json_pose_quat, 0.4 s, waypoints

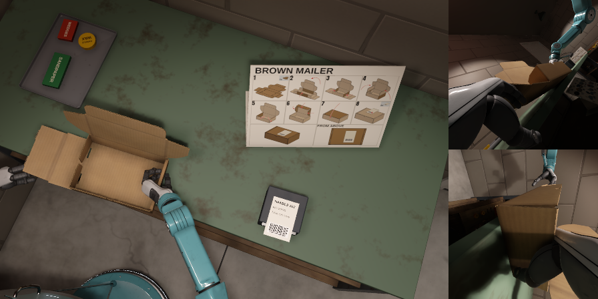R 552 -55 842, 70 8 -71, -6 100 6, 7, tips 12 35 123, 21 56 124, 4 60 124. L 414 311 838, 50 -59 -63, -39 50 -77, 60, tips 15 -9 124, 21 -84 125, 4 -84 125. Base. Camera 324 -338 2173, 27 10 -96, 36 -93 0
{"right": {"position": [0.552, -0.055, 0.842], "rotation": [0.382, -0.015, 0.923, 0.039], "gripper": 0.007, "thumb": [0.012, 0.035, 0.123], "index": [0.021, 0.056, 0.124], "middle": [0.004, 0.060, 0.124]}, "left": {"position": [0.414, 0.311, 0.838], "rotation": [0.154, -0.302, 0.852, -0.399], "gripper": 0.060, "thumb": [0.015, -0.009, 0.124], "index": [0.021, -0.084, 0.125], "middle": [0.004, -0.084, 0.125]}, "base": [0.000, 0.000, 0.000]}

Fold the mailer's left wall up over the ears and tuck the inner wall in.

{"right": {"position": [0.551, -0.056, 0.826], "rotation": [0.400, -0.017, 0.916, 0.035], "gripper": 0.000, "thumb": [0.016, 0.043, 0.121], "index": [0.021, 0.053, 0.123]}, "left": {"position": [0.447, 0.293, 0.895], "rotation": [0.291, -0.162, 0.894, -0.299], "gripper": 0.061, "index": [0.021, -0.085, 0.125], "middle": [0.004, -0.085, 0.125]}}
